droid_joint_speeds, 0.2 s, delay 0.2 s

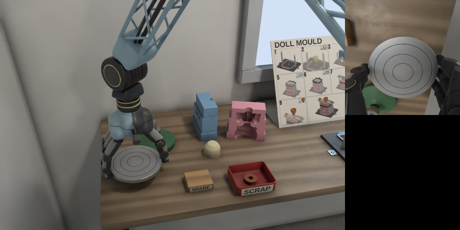R joints -28 48 13 98 -18 36 -49, 625 424 57, 0 0 -100, -17 99 0, 142, tips 0 -82 178, 30 77 180, 0 83 178, -30 78 179. Torso joints 566. Camera -65 332 639, 85 -2 -53, -4 -100 -2

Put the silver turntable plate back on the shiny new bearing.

[0.23, -0.05, 0.08, -0.31, 0.05, 0.37, -0.26, 0.16, 0.000, -0.019, -0.005, 0.000, 0.002, -0.005, 0.000, 0.000, 0.000, 0.000, 0.006, -0.003, -0.001]
